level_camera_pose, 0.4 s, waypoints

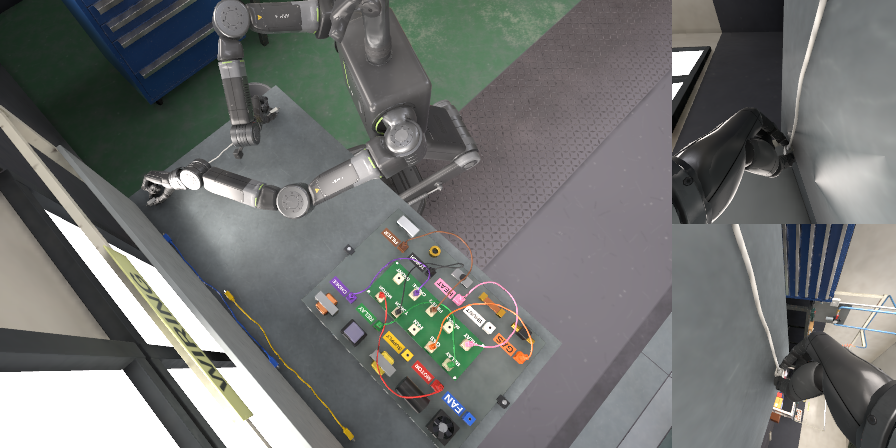R -231 1155 814, 61 62 49, -62 0 78, 0, tips 15 36 124, 16 59 125, 7 44 69, -10 40 61, -21 39 55. L -585 1157 495, -58 62 -53, 68 0 -73, 2, tips 15 -35 124, 16 -59 125, 7 -44 69, -10 -40 61, -21 -40 55. Base. Camera 1169, -1 94 33, 100 1 0
R442789454561562549438500578000t500500500i500500500m500500500r500500500l500500500 L354789374442562447568500427002t500500500i500500500m500500500r500500500l500500500 B500500500

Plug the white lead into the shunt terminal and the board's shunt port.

R442785453562562549438500578000t502515494i502484494m500500497r500500497l500500498 L354786374442562447568500427000t500493498i501507498m500500497r500499497l500499497
